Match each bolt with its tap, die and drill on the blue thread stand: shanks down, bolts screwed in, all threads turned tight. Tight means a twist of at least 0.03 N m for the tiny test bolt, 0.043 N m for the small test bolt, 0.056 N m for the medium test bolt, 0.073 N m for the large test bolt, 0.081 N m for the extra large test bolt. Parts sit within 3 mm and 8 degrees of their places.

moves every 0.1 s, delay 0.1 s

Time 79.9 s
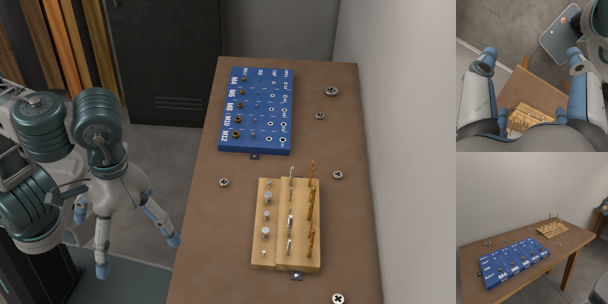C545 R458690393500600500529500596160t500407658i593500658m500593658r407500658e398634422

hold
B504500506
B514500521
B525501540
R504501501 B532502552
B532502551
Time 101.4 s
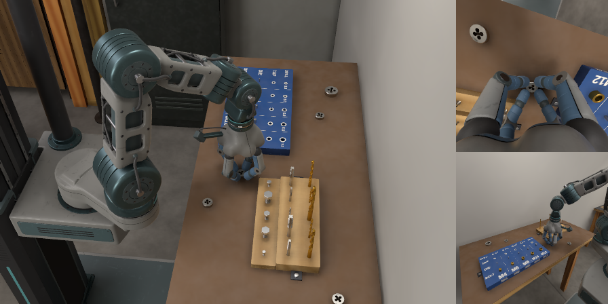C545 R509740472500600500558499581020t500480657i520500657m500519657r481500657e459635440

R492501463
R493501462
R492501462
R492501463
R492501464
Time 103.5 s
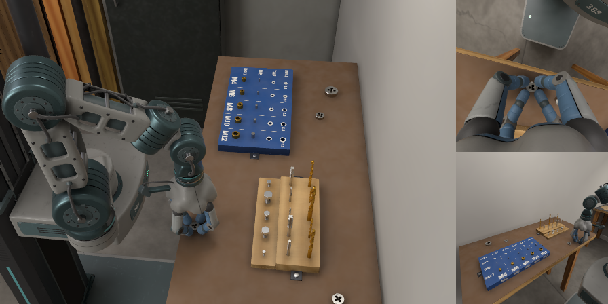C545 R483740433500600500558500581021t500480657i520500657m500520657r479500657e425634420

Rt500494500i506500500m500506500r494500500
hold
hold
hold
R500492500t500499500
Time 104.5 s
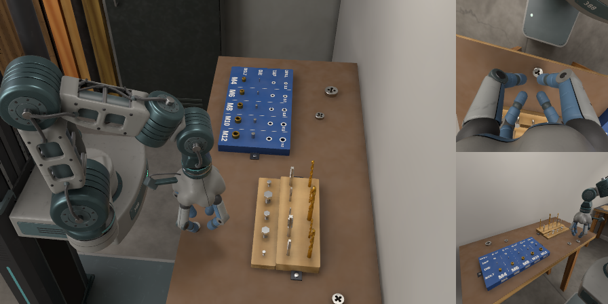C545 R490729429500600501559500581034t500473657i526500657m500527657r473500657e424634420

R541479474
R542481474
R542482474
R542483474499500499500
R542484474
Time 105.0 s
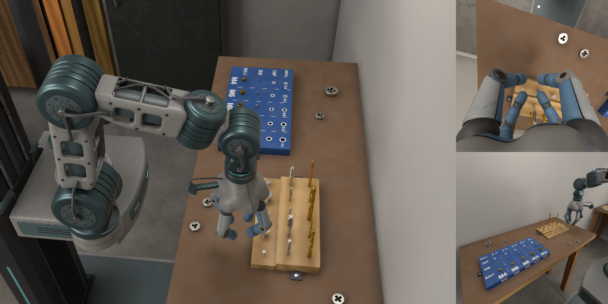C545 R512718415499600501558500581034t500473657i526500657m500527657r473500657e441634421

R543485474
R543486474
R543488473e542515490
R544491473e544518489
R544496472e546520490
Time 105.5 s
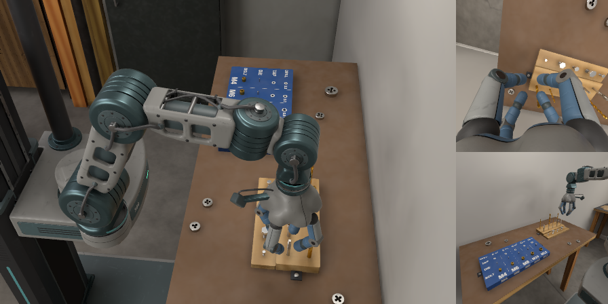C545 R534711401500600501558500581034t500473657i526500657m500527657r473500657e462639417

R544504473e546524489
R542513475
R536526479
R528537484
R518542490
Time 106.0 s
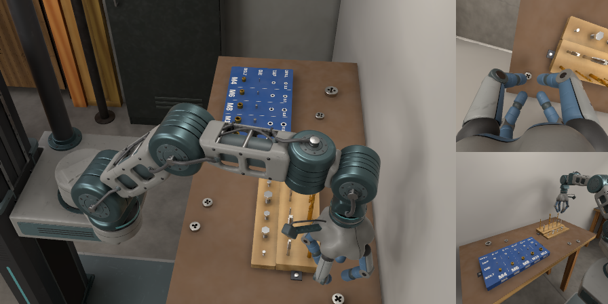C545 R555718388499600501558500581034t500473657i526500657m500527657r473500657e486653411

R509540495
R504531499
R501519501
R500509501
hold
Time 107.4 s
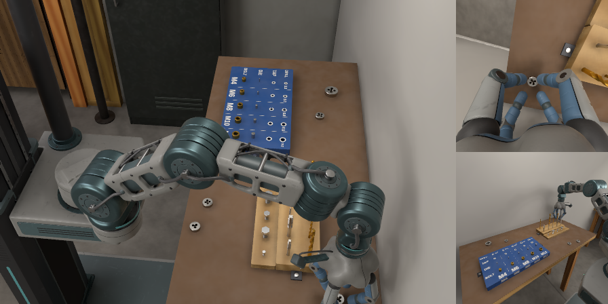C545 R559735386500600500558500581034t500473657i526500657m500527657r473500657e491659409

R500505501
R500506501
R499506501
R499505500
R500505500
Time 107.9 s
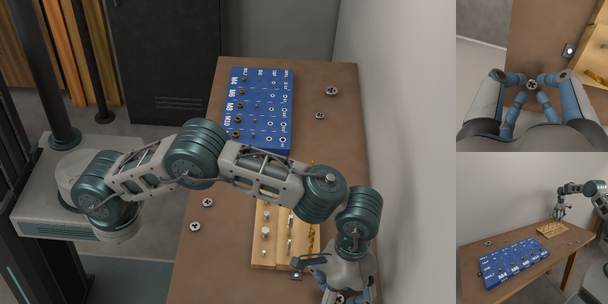C545 R559738387500600500558500581034t500473657i526500657m500527657r473500657e491660409

R501505500
R501506500
R500506500
R499505500
R500505501
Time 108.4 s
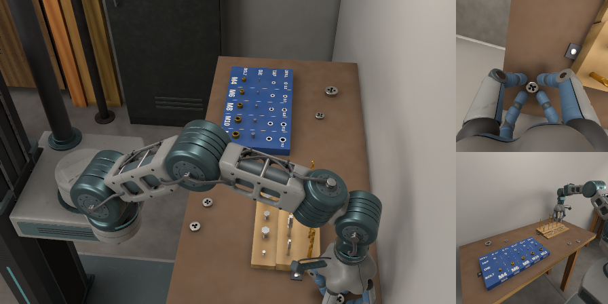C545 R559740386500600500558500581034t500473657i526500657m500527657r473500657e492661409

R500500500
Rt500500501i501500501
R500500500
hold
hold
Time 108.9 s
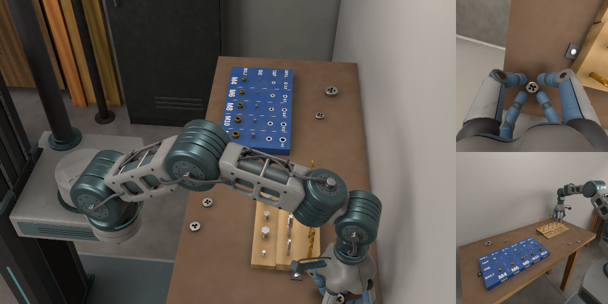C545 R559740386500600500558500581034t500473658i527500658m500526657r473500657e492660409

hold
R500502501
R500503500t500506499i494500499m500496500r504500500
Rt500506500i494500500
Rm500496500r505500500
Rt500505500i495500500m500496500r505500500
Rt500505500i495500500m500496500r505500500
R501503501t500505500i495500500m500496500r505500500
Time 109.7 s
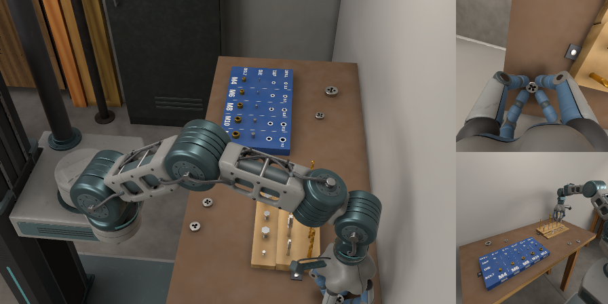C545 R559740386500600500559500581023t500480658i521500658m500522657r479500657e492660409

Rt500501499i498500499m500498499r502500499
Rt500504498i494500497m500493497r506500497
Rt500505497i493500496m500493496r507500496
hold
Rt500504498m500494497
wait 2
R492502501
R482501502
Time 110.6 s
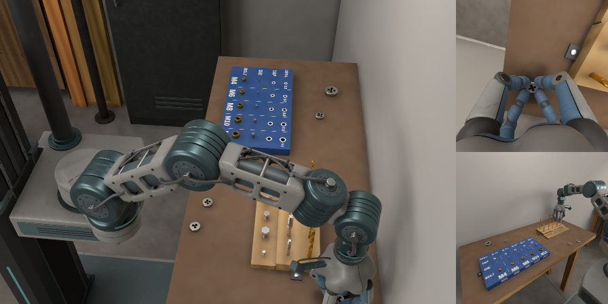C545 R559740386500600500558500581020t500481657i519500657m500521657r480500657e492660409

R471501502
R466501502
R464501502
R464501502
R464501502
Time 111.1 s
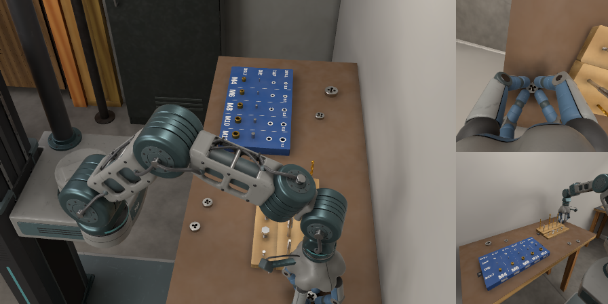C545 R543740388501600500558500581020t500481657i519500657m500521657r480500657e480652409

R464501502
R464501502
R464501503
R464501504
R465501507
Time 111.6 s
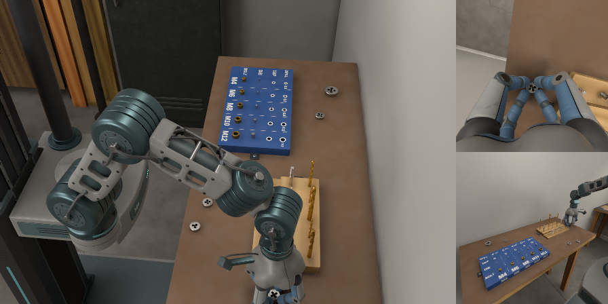C545 R524740389501600500558500581020t500482657i519500657m500521657r480500657e464644410

R467501512
R469501516
R470501519
R470501520
R470501520
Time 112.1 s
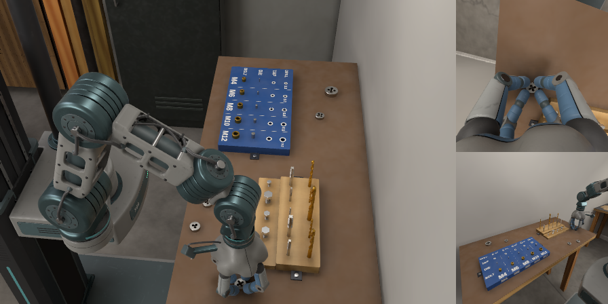C545 R507740396501600500558500581020t500481657i519500657m500521657r480500657e449638413

R470501520
R471501520
R471501520
R470501520
R472501519
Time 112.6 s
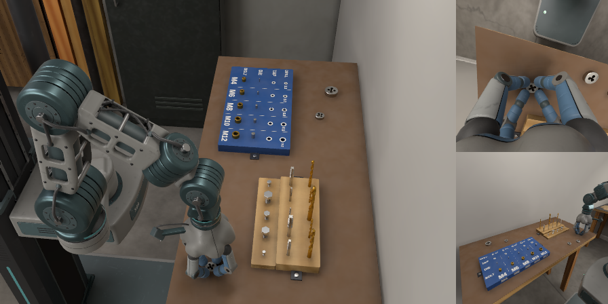C545 R491740406501600500558500581020t500481657i519500657m500521657r480500657e434635418

R478501515
R485501510
R493501505i495501498m499493497
R498501502
hold
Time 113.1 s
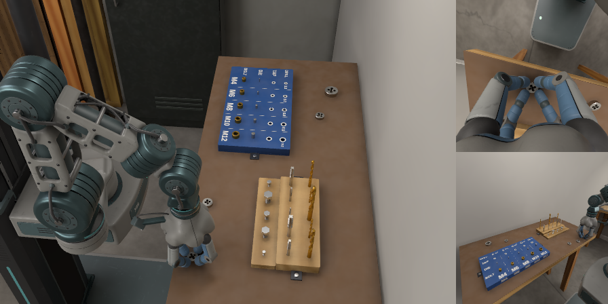C545 R483740412501600500558500581020t500481657i519500657m500521657r480500657e424634419

hold
R501500501t500502500i497500499m500497499r503500499
R501499501t500499500i499500500m500499500r499500500
Rt500498500i502500500m500502500r498500500
R501499500t500496500i504500500m500504500r496500500
Rt500493500i506500500m500506500r494500500
Ri506500500r495500500
Ri504500500m500502500r497500500
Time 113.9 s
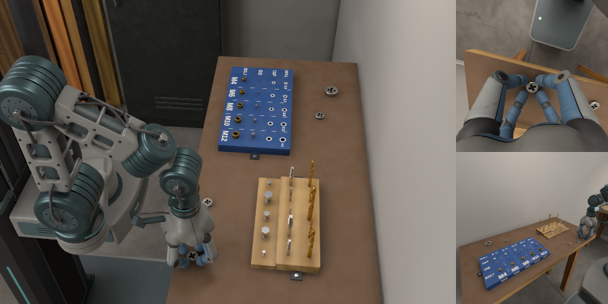C545 R483740412500600500558500581031t500475657i524500657m500525657r475500657e424634419

hold
R500498500
R500492500
R502485502
R509480512
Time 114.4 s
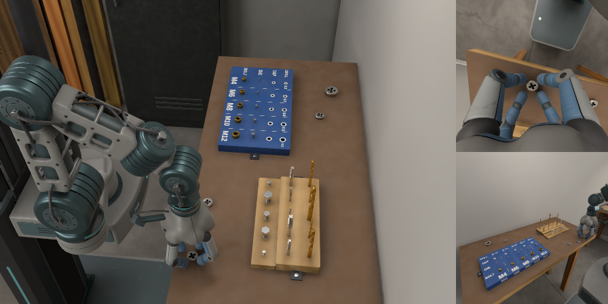C545 R483738412500600500558500581035t500473657i527500657m500527657r473500657e423634420

R518479524
R526483535
R529488541
R531492543
R531494543
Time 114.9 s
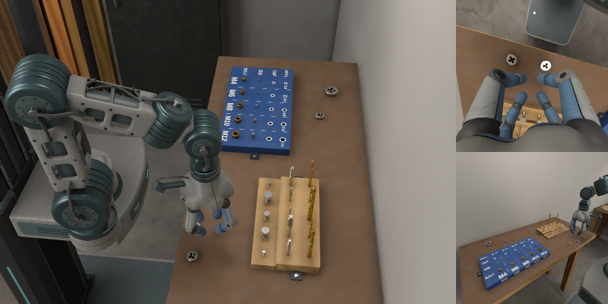C545 R492729426500600500558500581035t500473657i527500657m500527657r473500657e427634421

R531495543
R531495543e536503511
R532496544
R530497543
R532498544
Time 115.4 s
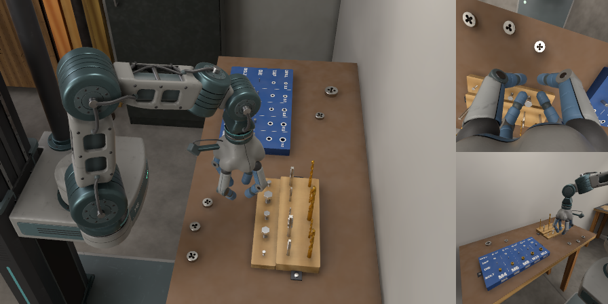C545 R510726451500600500559500581035t500473657i527500657m500527657r473500657e446635427

R532498543
R531498543
R531498543
R531499543
R531499543
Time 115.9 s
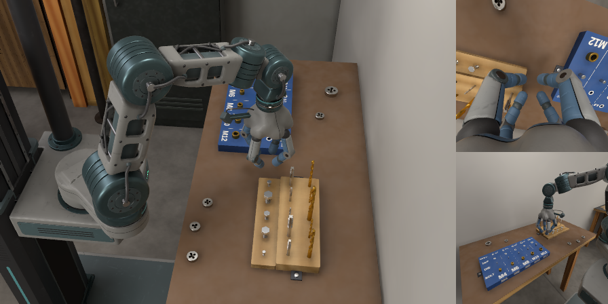C545 R527725475500600500558500581035t500473657i527500657m500527657r473500657e465638440

R531499544
R531499544
R531500543e532518532
R531501543
R531502543
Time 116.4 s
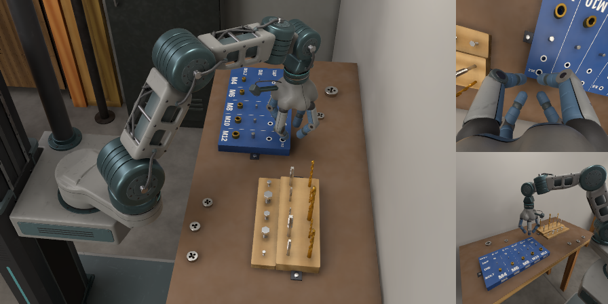C545 R544725498499600500558501581035t500473657i527500657m500527657r473500657e483645457

R532503544
R532505543
R530507542
R527511538
R523516532
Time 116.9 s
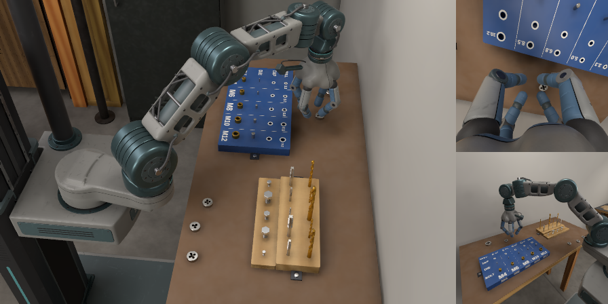C545 R560727521499600500558500581035t500473657i527500657m500527657r473500657e499657478

R514517519
R506514508
R502507501
hold
hold
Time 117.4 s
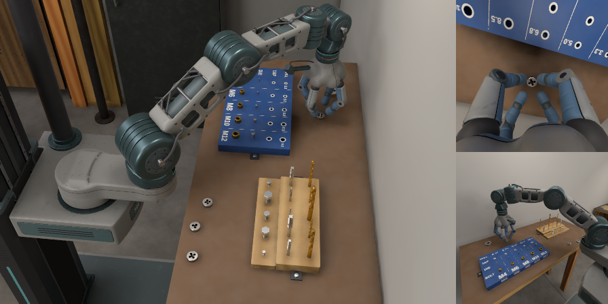C545 R565734528500600500558500581035t500473657i527500657m500527657r473500657e506665487

hold
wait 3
R500501500
R500503500
R501505500
R501505500
